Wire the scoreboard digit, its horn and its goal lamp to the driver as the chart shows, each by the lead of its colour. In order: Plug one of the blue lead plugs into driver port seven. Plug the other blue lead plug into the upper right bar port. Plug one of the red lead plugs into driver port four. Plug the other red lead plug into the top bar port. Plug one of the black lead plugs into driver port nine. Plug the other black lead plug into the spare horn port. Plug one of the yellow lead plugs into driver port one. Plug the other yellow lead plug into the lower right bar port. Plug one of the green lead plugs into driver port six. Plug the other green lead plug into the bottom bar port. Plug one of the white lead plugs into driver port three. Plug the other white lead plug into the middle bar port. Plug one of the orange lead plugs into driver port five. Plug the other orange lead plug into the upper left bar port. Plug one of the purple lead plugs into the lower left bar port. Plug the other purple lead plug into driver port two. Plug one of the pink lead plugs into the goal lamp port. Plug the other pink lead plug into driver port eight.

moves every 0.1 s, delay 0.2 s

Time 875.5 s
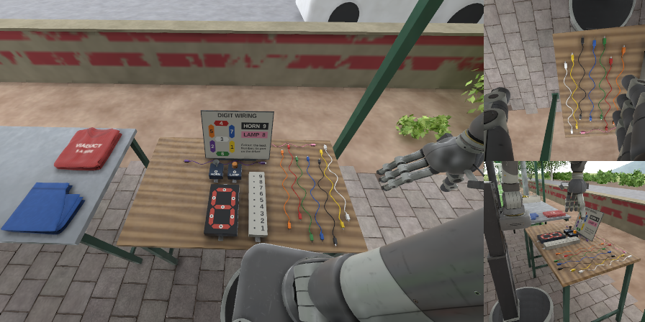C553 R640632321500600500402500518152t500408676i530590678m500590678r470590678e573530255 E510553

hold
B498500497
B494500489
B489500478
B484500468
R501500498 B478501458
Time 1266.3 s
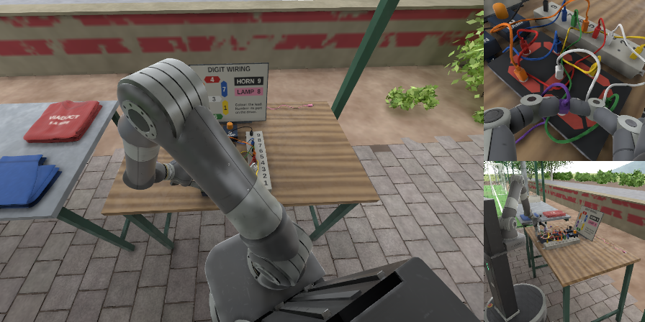C553 R466674362562563548564496423007t500483657i530625657m500514660r470619662e474548307 E474553

R501508501
R500507500
R500507500
R501507500
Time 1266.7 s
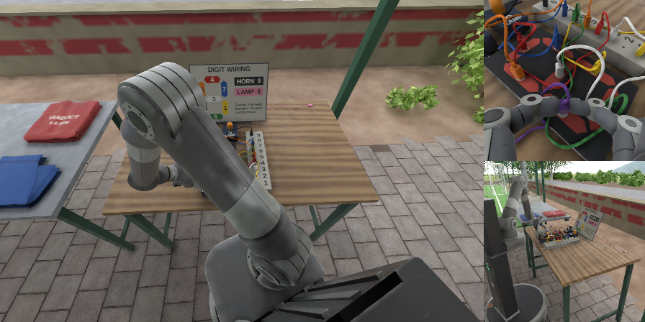C553 R466677363561563548564496423007t500483657i530625657m500514660r470619662e472550308 E474553

R501507500
R501509501
R501508500
R501507500
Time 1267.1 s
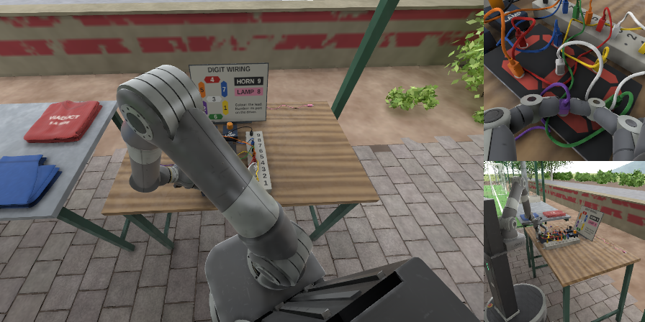C553 R466679363561563548564497423007t500484657i530625657m500514660r470619662e471552309 E474553

hold
hold
R501501500t500499500i500500499m500485491r500505496
R500500500t500489502m500511500
Rt500488502i500501499m500513500r500505495
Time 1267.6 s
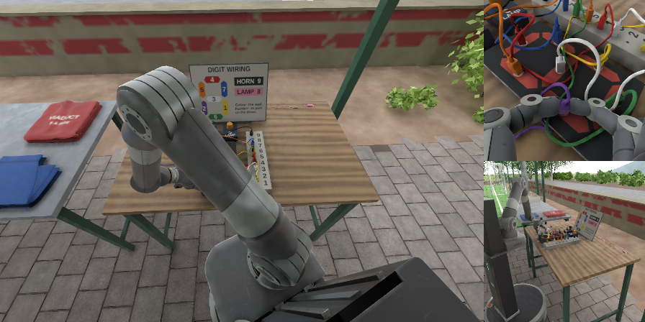C553 R466680363561563548564497423007t500484657i530625657m500514660r470619662e471552309 E474553

R498498501t500489502i500505496m500515501r500503497
R493488497t500493501i500505496m500511501
R485477494500499500500t500496500i500502498
R473471497500496500500t500501499m500503500
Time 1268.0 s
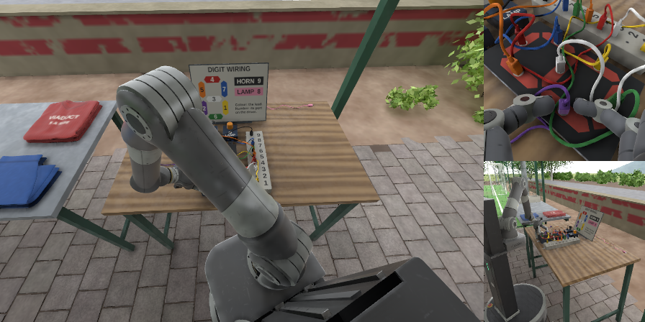C553 R466679363561563548564496423030t500472659i530624658m500526660r470624658e471551308 E474553

R462469502500493500500t500504499m500499500
R452473510499486500500i500502498m500494500
R447480517498480500500t500503500
R448488521498475500500m500495500e502501505
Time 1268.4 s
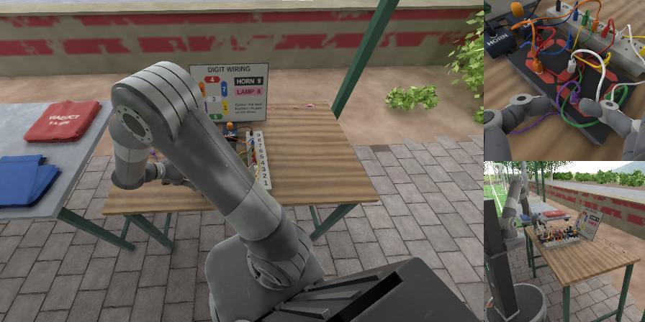C553 R452666363556563553570496429033t500473658i530622659m500529660r470624657e473547304 E474553

R451495524498470500500e506499508
R457498523498468500500e510497508
R462500521498467500500
R466502520498467500500
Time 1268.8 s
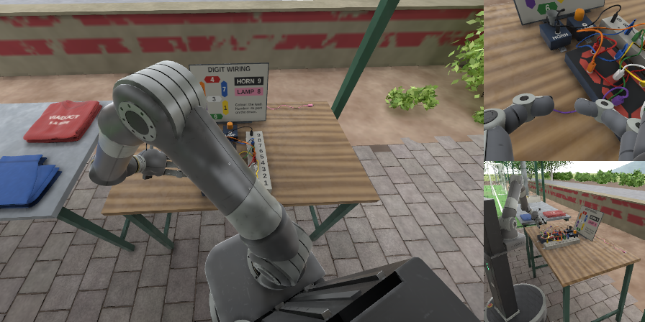C553 R429662373533565568592493462025t500474658i530622659m500523660r470624657e475547306 E474553

R468503520498467500500
R469505520498467499500
R470507520498467499500
R472509519498469499500
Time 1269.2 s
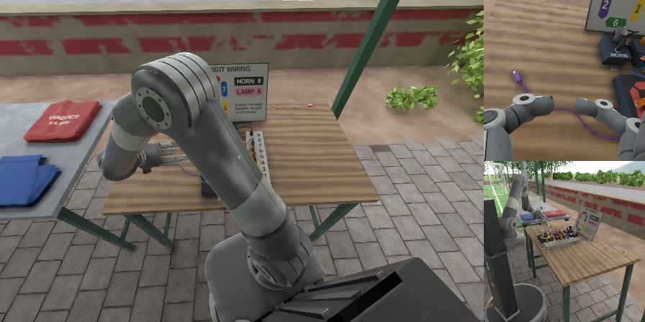C553 R412662382498567574599491511025t500475658i530622659m500523660r470624657e481546311 E474553

R475511518498471499500
R478513517498475499500
R482516516499479500500
R487517512499486500500e504515524
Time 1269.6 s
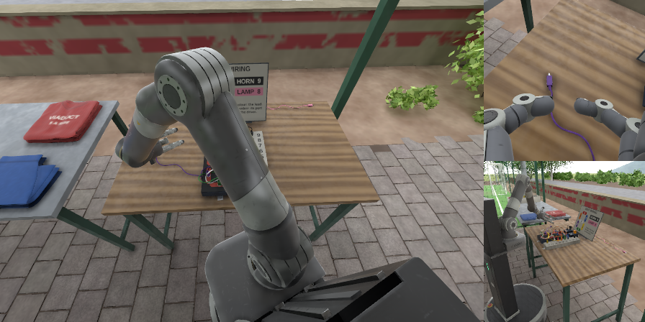C553 R399666391469570565584489553025t500475658i530622659m500523660r470624657e485549320 E474553

R492517509499492500500e501514520
R496510505
R499504501
hold
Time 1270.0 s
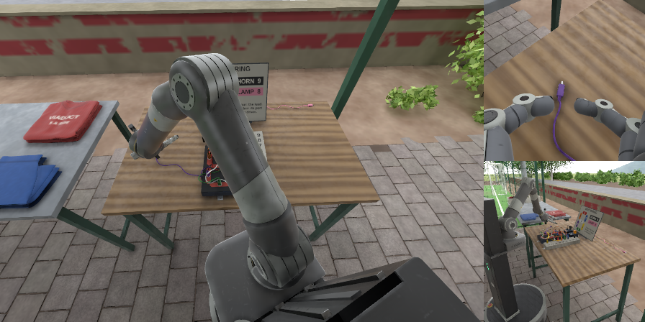C553 R393673396459571557573488567025t500475658i530622659m500523660r470624657e485554327 E474553

hold
R499504502
R497509504500502500500
R496513506500505500500
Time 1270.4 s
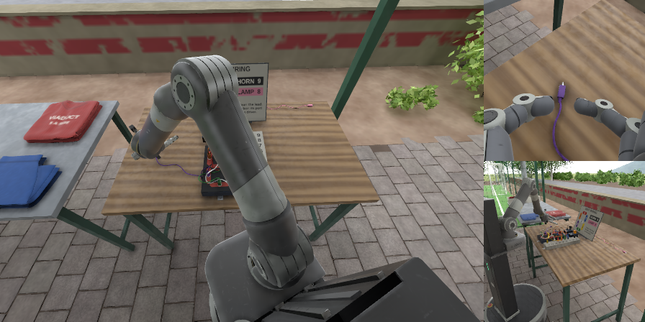C553 R393674396458571557573489567025t500475658i530622659m500523660r470624657e485555328 E474553

R495516506500507500500
R494518507500507501500
R494519508500507501500
R495519507
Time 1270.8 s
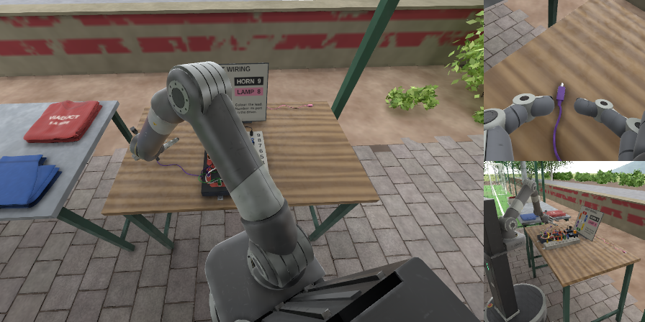C553 R391680399463571560578489561025t500475658i530622659m500523660r470624657e479561331 E474553

R495517506501501500500
R497514506
R498512504
R498509502
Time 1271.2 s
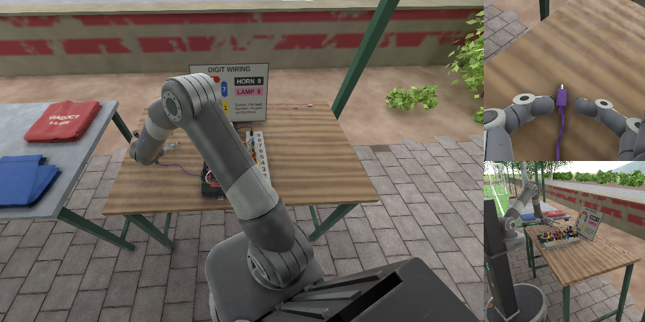C553 R389688402465570562581489557025t500475658i530622659m500523660r470624657e475568334 E474553

R499507502
R500504501
hold
hold
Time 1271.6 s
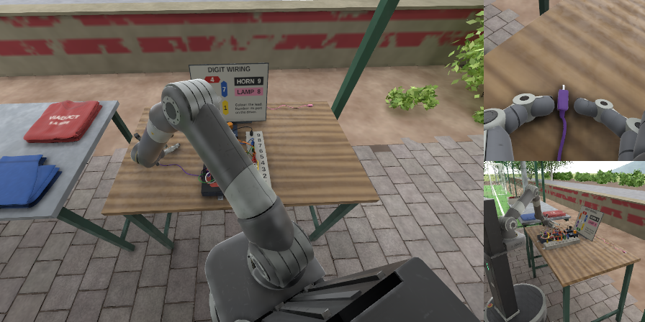C553 R388691403465570562581489557025t500475657i530622659m500523660r470625656e474570335 E474553

Rt500503500m500495500
hold
Rm500495500
Rt500503500m500495500
Rt500503500m500495500
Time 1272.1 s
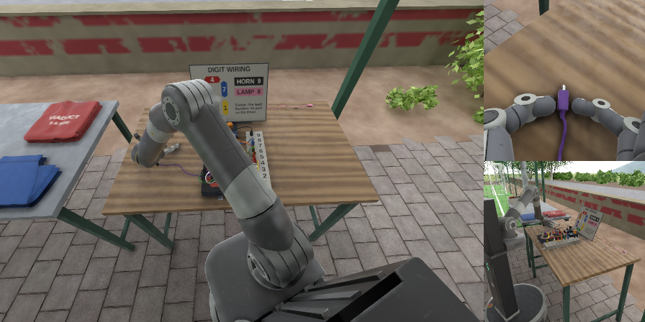C553 R388691403465570562581489557018t500477657i530622659m500519660r470625656e474570335 E474553

Rt500503500m500495500
Rt500504500m500495500
R500502500t500501500m500500501
Rt500507496i500501499m500487492r500496504
Rt500516490i500497502m500474481r500493506
